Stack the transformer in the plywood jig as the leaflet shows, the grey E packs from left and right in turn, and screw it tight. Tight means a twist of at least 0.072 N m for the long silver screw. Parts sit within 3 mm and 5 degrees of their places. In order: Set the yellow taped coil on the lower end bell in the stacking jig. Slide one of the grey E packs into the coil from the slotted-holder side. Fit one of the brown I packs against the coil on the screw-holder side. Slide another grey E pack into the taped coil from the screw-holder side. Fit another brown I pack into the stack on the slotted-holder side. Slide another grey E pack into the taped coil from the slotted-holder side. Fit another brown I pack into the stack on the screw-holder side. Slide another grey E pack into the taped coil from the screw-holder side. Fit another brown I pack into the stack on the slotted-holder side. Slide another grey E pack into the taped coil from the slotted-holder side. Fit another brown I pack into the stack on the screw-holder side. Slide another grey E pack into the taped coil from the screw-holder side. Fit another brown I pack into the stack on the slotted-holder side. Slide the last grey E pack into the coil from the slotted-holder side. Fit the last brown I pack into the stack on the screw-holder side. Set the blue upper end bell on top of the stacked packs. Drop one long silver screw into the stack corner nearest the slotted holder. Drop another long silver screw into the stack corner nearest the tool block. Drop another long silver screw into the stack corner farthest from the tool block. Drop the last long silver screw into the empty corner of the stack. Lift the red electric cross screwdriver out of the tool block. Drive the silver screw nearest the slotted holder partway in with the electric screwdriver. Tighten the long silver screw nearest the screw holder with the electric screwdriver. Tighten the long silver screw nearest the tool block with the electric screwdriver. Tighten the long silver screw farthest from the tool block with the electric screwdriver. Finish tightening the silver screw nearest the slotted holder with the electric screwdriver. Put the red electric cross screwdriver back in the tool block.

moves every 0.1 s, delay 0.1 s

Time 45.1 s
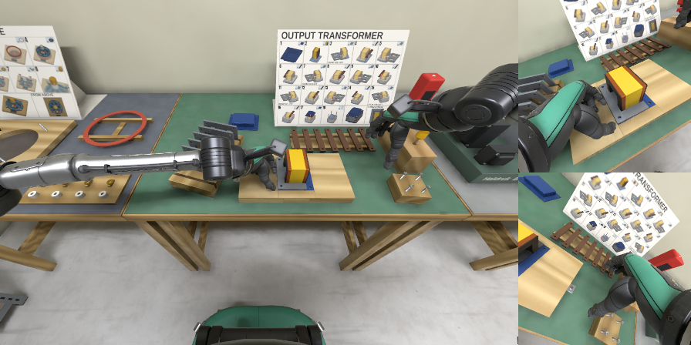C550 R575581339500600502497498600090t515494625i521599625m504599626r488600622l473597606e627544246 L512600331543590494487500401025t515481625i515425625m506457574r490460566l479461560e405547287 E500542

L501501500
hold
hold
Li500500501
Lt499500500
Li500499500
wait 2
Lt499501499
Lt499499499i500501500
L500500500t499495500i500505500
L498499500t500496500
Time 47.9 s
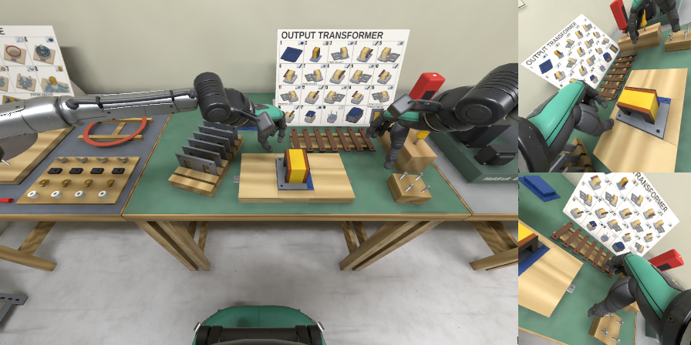C550 R575580339500600502497498600090t515494625i521599625m504599626r488600622l473597606e627544246 L514584349518598506427518434014t515474625i515433625m506456574r490460566l478461559e411532293 E500542

L513502519509516508500
L515504520509516508500
L516506520509515508500e527500511
L517509519510515508500e527502509
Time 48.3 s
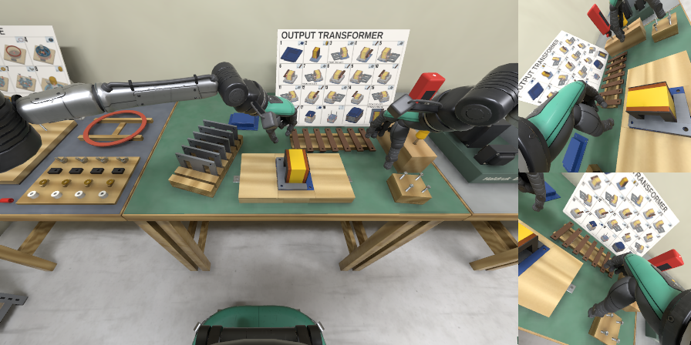C550 R575580339500600502497498600090t515494625i521599625m504599626r488600622l473597606e627544246 L520586358509598516412515455014t515474625i515433625m506456574r490460566l478461559e421531298 E500542

L517510518510515508500
L517513516510515508500
L516516515510515508500
L517516514511515508500
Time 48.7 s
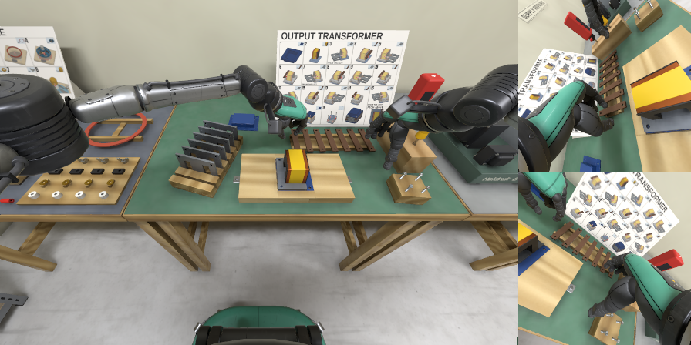C550 R575581339500600502497498600090t515494625i521599625m504599626r488600622l473597606e627544246 L527591366502596528403509478014t515474625i515433625m506456574r490460566l478461559e434535301 E500542

L516516512511514508500
L513515509509512507500
L510511507507510505500
L506507504505506503500
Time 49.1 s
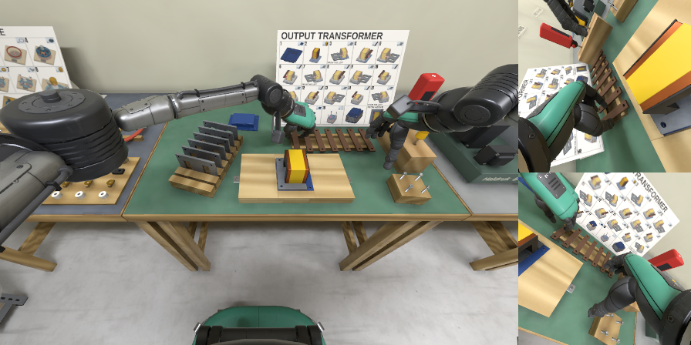C550 R575581339500600502497498600090t515494625i521599625m504599626r488600622l473597606e626544246 L533597371500591540400501497014t515474625i515433625m506456574r490460566l478461559e444540301 E500542

L503504502503503501500
hold
hold
hold
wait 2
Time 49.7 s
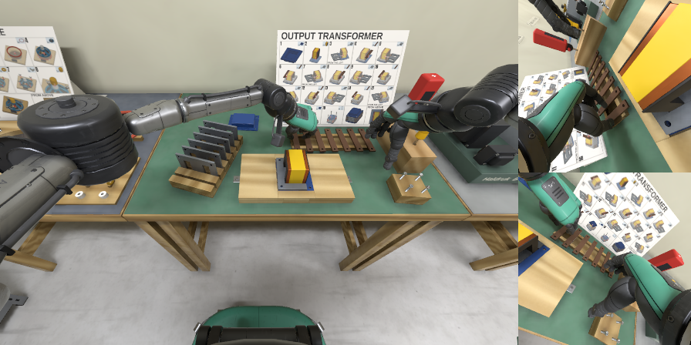C550 R575581339500600502497498600090t515494625i521599625m504599626r488600622l473597606e627544246 L534599371500590543400500499014t515474625i515433625m506456574r490460566l478461559e445540301 E500542

hold
L500502500
L499504500
L499507501
L499509501
L500510500
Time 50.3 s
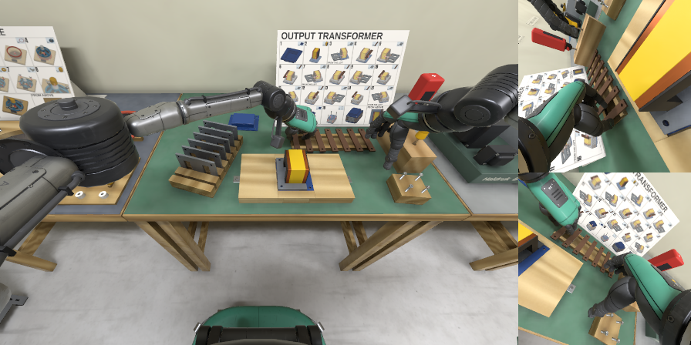C550 R575581339500600502497498600090t515494625i521599625m504599626r488600622l473597606e627544246 L533601372500590543400500499014t515474625i515433625m506456574r490460566l478461559e445542301 E500542

L500508500
L500506500
L500503500
hold
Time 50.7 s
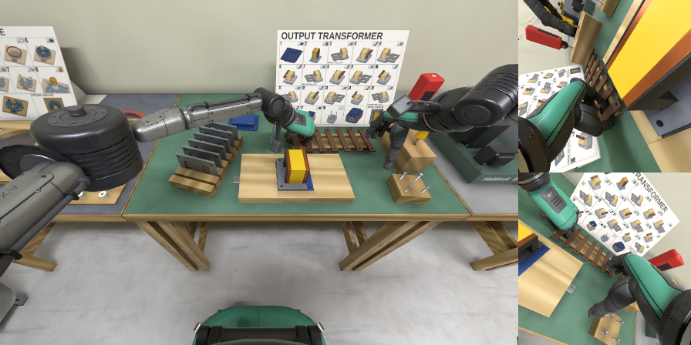C550 R575581339500600502497498600090t515494625i521599625m504599626r488600622l473597606e627544246 L533604372500590543400500499014t515474625i515433625m506456574r490460566l478461559e446544301 E500542

hold
Lt500496500i500502500
Lt500494500i500504500
Lt500494500
Lt500495500i500504500
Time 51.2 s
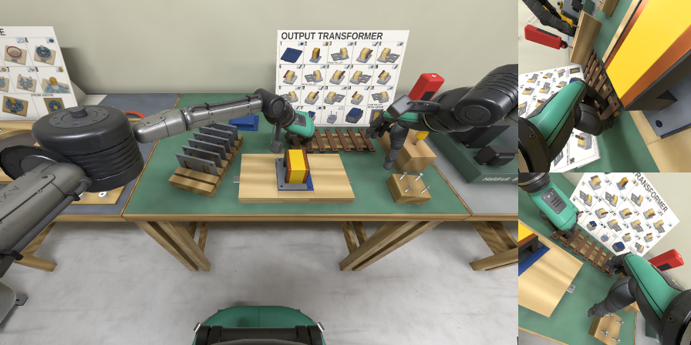C550 R575581339500600502497498600090t515494625i521599625m504599626r488600622l473597606e627544246 L533604372500590543400500499008t515470625i515436625m506456574r490460566l478461559e446544301 E500542

Lt500497500i500505500
Lt501495499i501505499
Lt501488496i502511496m500500497r500500498l500500498
Lt502480493i503517493r500500497l501500497
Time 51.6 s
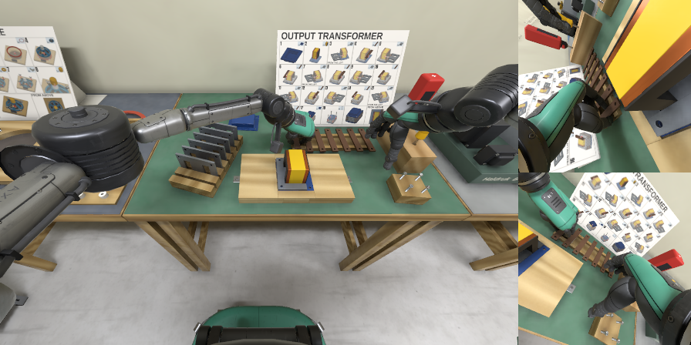C550 R575581339500600502497498600090t515494625i521599625m504599626r488600622l473597606e627544246 L533604372500590543400500499006t515468625i515438626m506456574r490460566l478461559e446544301 E500542

Lt502480492i503518493m500500497r500500497
Lt502480492i503519493m500500497r500500497l501499497
Lt502480493m500500497r500500497
Lm500500497r500500497l500500498
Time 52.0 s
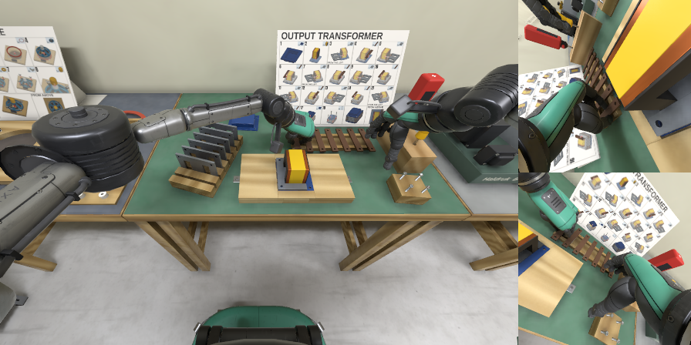C550 R575581339500600502497498600090t515494625i521599625m504599626r488600622l473597606e627544246 L533604372500590543400500499004t515466624i515438625m507456570r490460562l479460556e446544301 E500542

Lm500500497r500500497l500500498
hold
L500497500m500500497r500499497l500499498
L500494500
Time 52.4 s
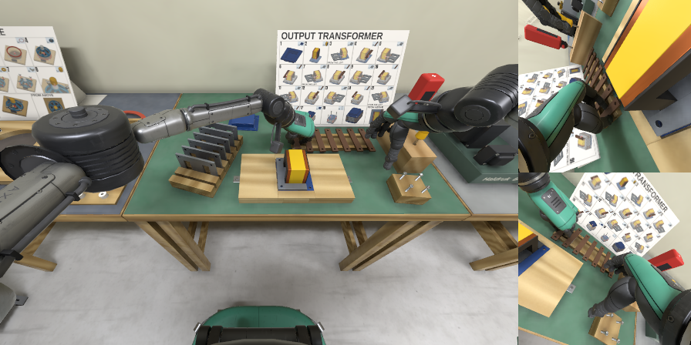C550 R575581339500600502497498600090t515494625i521599625m504599626r488600622l473597606e627544246 L533604372500590543400500499004t515466624i515438625m507456566r490460559l479460553e446544301 E500542

L500488499m500500497l500499498
L500481498e496488502
L501473495500501500500m500499498r499499499l500499499e493482503
L502467490501502501500
